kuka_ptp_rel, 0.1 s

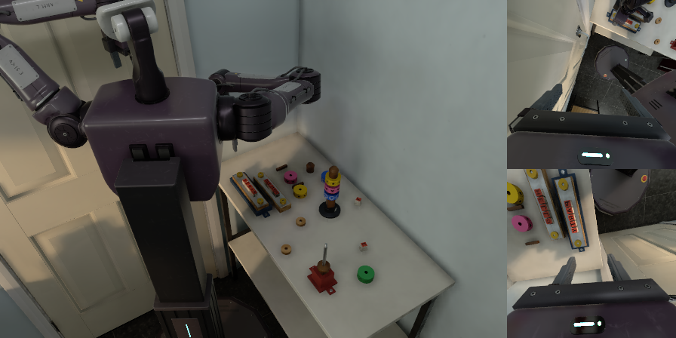R joints 73 34 -91 106 -83 -16 136, 406 -103 189, 0 1 -100, -42 91 1, 60. L joints -9 146 58 122 -76 64 122, 323 140 584, 0 0 -100, -70 -71 0, 110. Torso joints 904. Base. Camera -788 -274 1227, 72 5 -69, 1 -100 -5

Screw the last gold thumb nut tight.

END
